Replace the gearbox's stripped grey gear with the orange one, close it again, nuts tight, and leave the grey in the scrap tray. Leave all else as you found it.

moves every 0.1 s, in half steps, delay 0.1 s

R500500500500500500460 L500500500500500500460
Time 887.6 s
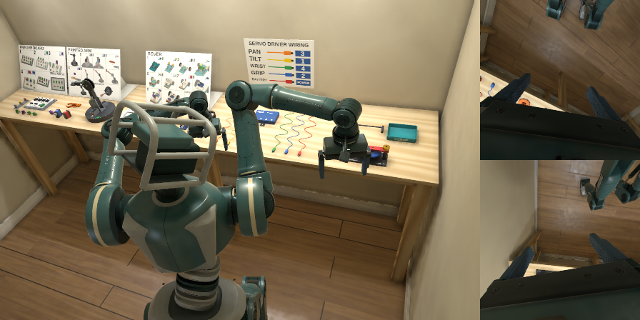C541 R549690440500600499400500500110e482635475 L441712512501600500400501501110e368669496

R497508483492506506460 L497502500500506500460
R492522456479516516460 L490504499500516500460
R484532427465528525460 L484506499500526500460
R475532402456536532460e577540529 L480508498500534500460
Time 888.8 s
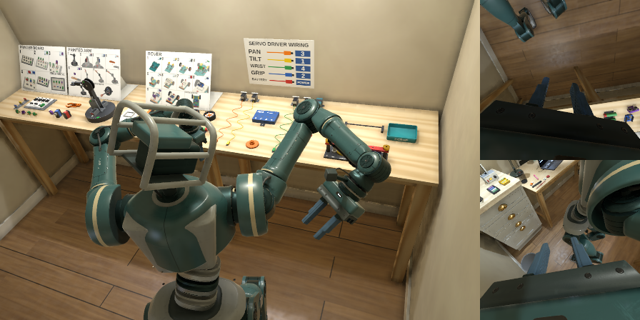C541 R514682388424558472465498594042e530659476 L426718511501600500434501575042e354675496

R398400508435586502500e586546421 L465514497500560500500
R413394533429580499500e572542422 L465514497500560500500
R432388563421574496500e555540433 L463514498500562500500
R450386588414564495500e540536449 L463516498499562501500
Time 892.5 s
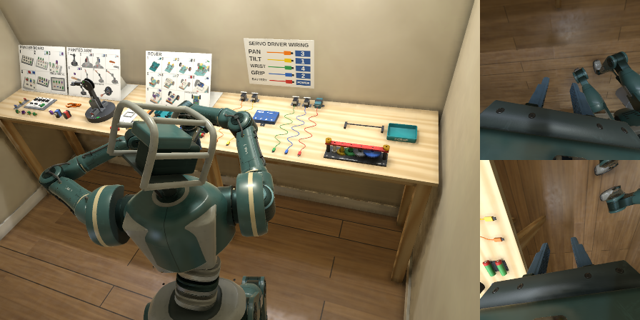C541 R419739545500600500479500402042e476677496 L376739506500600501578500437042e310694470

hold
hold
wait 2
B503499495
B507497486
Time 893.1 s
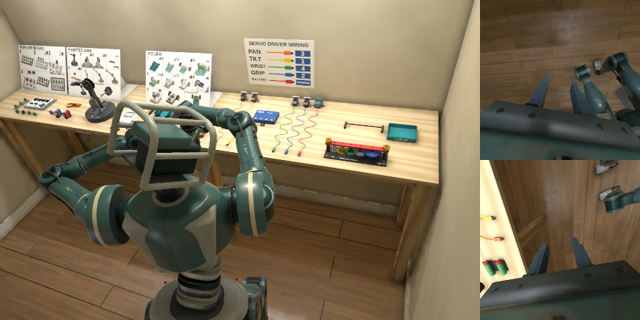C541 R420739545500600500479500402042e476677496 L376739507500600501577500437042e311694470

B513494476
R501502501 B518492467
B522490458
B526488450
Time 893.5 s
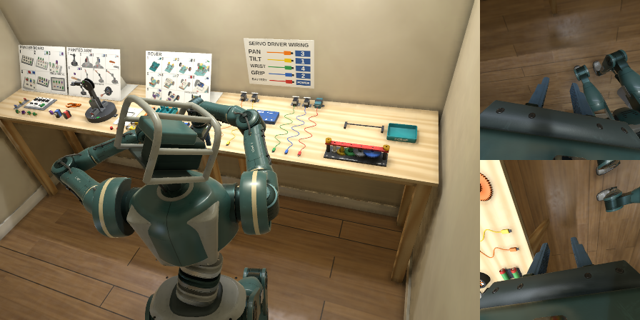C541 R432739551500600500472500404042e483677498 L386739516500600501573500431042e317693481

B530485443
B534483436
B537482429
B539481424
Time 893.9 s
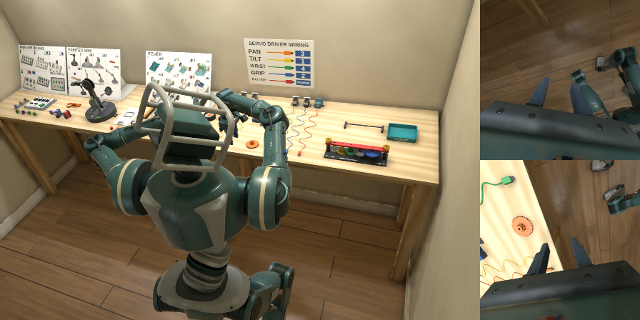C541 R463739560500600500456500410042e503677500 L412739534500600500560500420042e336693510

B541480420
B543478418
B544478416
B544477415
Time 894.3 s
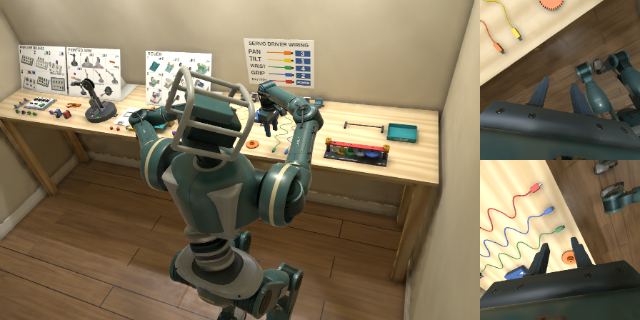C541 R507739565500600500436500423042e531677497 L451739552501600500539500408042e371694545

B543478415
B543478417
B542479419
B540480423
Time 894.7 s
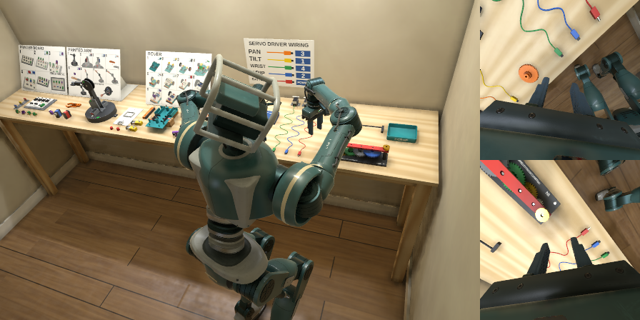C541 R553739559500600500419500441042e560677487 L495739559501600500516500401042e417693573

L499500499500500500500 B537481427
B535483433
B531485440
B528487447
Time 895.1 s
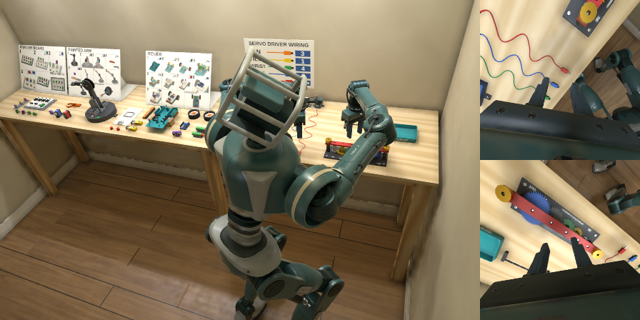C541 R593739543500600500408500460042e586677469 L537739557500600500493500400042e470694589

B524489455
B519491463
B514494473
B509496482
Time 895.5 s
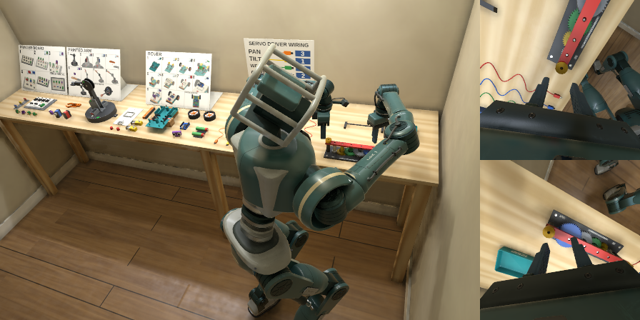C541 R612739532500600500404500471042e596677459 L557739552500600500482500402042e494694591

B505498492
hold
hold
hold
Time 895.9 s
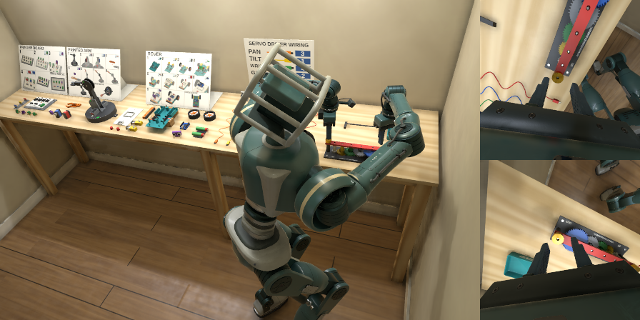C541 R614739531500600500404500472042e598677458 L560739551500600500481500402042e497694592

hold
hold
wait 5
R506512500500486500495 L502514504500490500495
R510524501500474500500 L503528508500484500500
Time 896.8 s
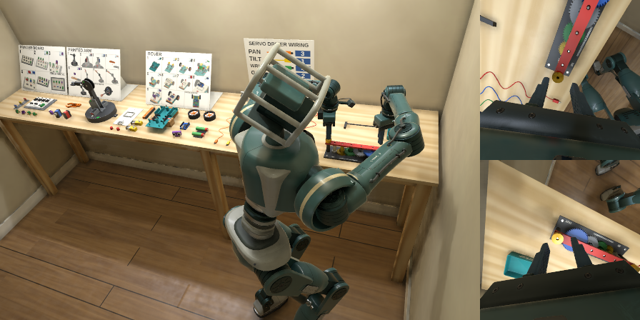C541 R614739531500600500404500472042e598677458 L560739551500600500481500402042e497694592

R509534503500480500500 L503538508500486503500
R503536503500492500500 L502540504
R500534500 L500534500500500500500
R500524500 L500522500
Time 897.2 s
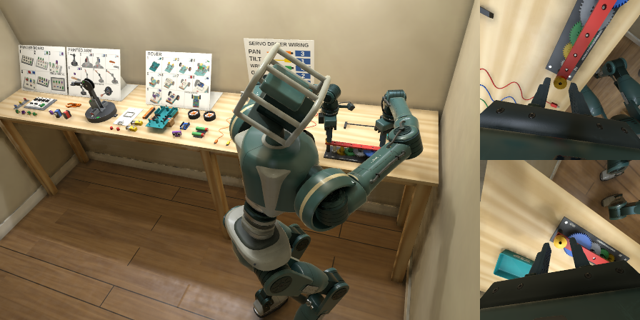C541 R615745531500600500408500460037e598681459 L560746553499600500489500401037e496696591

R500512500 L499510499
L500504500
hold
L500500500
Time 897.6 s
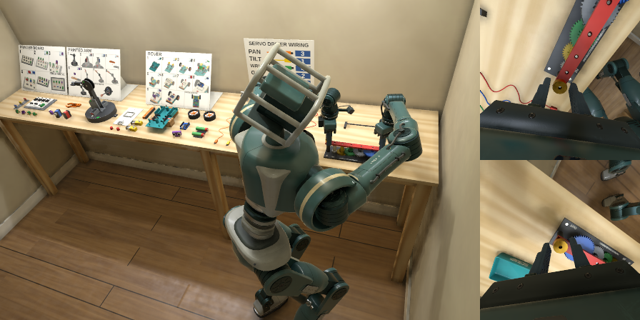C541 R615748531500600500408500460037e598682459 L560749553500600500489500401037e496698591

R500500500500500500479 L500500500500500500479
hold
hold
hold
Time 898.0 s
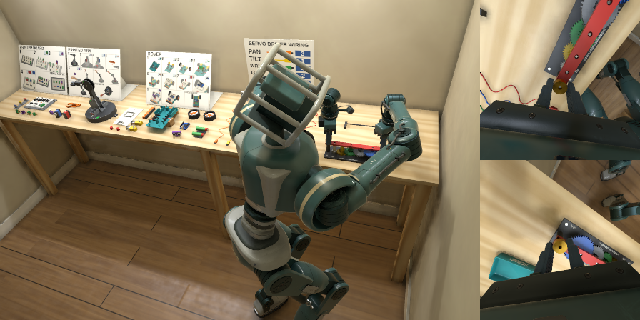C541 R615748531500600500408500460026e598682459 L560749552500600500488500401026e496698591

R500500500500498500500 L500500500500498500500
R501500501500490500500 L500500500500488500500
R501500501500476500500 L500500500500476500500
R501500501500456500500 L500500500500456500500
